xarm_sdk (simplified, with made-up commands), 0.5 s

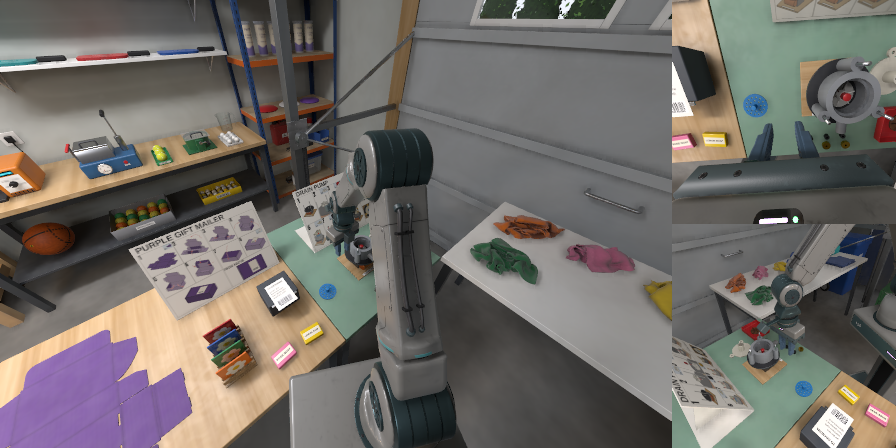R 537 12 187, 0 -1 -100, 48 -88 0, 30. Base. Camera 5 135 822, 72 -13 -68, -18 -98 0
arm.set_servo_cartesian([537.4, 12.1, 186.5, 179.9, 0.4, 28.6])
arm.set_gripper_position(232)
base.move(0.0, 0.0, 0.0)

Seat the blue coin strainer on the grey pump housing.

arm.set_servo_cartesian([491.0, 73.8, 97.4, 180.0, 0.5, 28.6])
